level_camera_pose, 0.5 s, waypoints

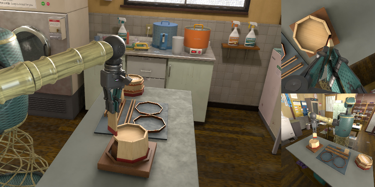R -89 469 921, -1 100 -5, -81 -4 -58, 8. Camera 724, 2 40 91, 100 -4 0
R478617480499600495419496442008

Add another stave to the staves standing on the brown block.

R479637475494600495417492445000
